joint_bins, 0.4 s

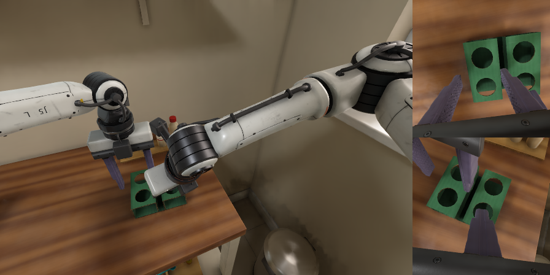R joints 102 26 -107 118 62 -69 85, 476 -35 945, 49 13 -86, 27 -96 0, 0. L joints 98 14 -101 75 -81 84 -120, 524 52 942, 0 0 -100, 2 -100 0, 71. Torso joints 370. Base. Camera 152 -27 1351, 75 -24 -62, -31 -95 0

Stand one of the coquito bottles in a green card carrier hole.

136 122 132 90 136 149 91 72 138 171 128 160 130 133 117 140 127 128 128 128
